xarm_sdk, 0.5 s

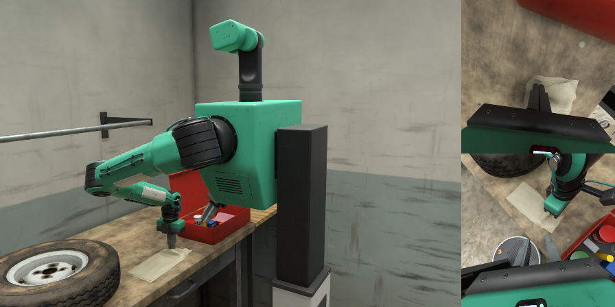R 340 -134 148, 33 48 -81, 83 -56 0, 31. L 477 -78 15, 0 0 -100, -99 -15 0, 1. Base. Camera -490 971 656, 53 -83 -17, -84 -54 -2
right.set_servo_cartesian([340.2, -134.3, 148.2, 179.9, -35.8, 56.2])
right.set_gripper_position(240)
left.set_servo_cartesian([477.4, -78.2, 14.8, -179.9, 0.1, -81.6])
left.set_gripper_position(5)
base.move(0.0, 0.0, 0.0)

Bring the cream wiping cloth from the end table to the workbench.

left.set_servo_cartesian([481.6, -76.6, 35.5, -180.7, 0.0, -81.6])
left.set_gripper_position(245)
base.move(-0.1, 0.1, 0.0)
